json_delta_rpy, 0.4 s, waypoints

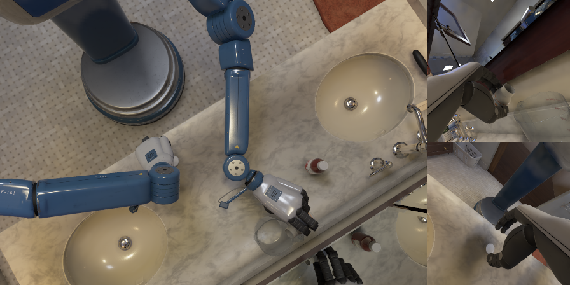R 655 -35 128, 16 5 -99, -99 -5 -16, 77, tips 21 17 177, 34 115 178, 9 116 178, -14 57 94, -30 55 84. L 1054 253 191, 73 26 -63, -56 -31 -77, 43, tips 22 -33 176, 33 -96 178, 9 -97 177, -14 -61 79, -31 -59 72. Camera 780 104 1247, -8 5 -100, 52 85 0

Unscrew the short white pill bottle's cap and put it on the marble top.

{"right": {"position": {"x": -10.6, "y": -50.5, "z": 58.5}, "rotation": {"roll": 6.7, "pitch": -9.7, "yaw": -10.2}, "thumb": {"thumb_x": 0.2, "thumb_y": 0.3, "thumb_z": 0.0}, "index": {"index_x": -0.4, "index_y": 0.4, "index_z": 0.1}, "middle": {"middle_x": 0.0, "middle_y": 0.2, "middle_z": 0.0}, "ring": {"ring_x": -0.1, "ring_y": 0.0, "ring_z": -0.3}, "little": {"little_x": 0.5, "little_y": -0.1, "little_z": 0.0}}, "left": {"position": {"x": 0.2, "y": -15.8, "z": 8.0}, "rotation": {"roll": 17.8, "pitch": 0.9, "yaw": 0.0}, "grip": 0.20, "thumb": {"thumb_x": 2.6, "thumb_y": -31.0, "thumb_z": -9.0}, "index": {"index_x": -1.8, "index_y": 14.4, "index_z": -3.9}, "middle": {"middle_x": -0.4, "middle_y": 14.6, "middle_z": -4.9}, "ring": {"ring_x": -0.5, "ring_y": 0.3, "ring_z": 0.3}, "little": {"little_x": 0.7, "little_y": 0.6, "little_z": 0.6}}}
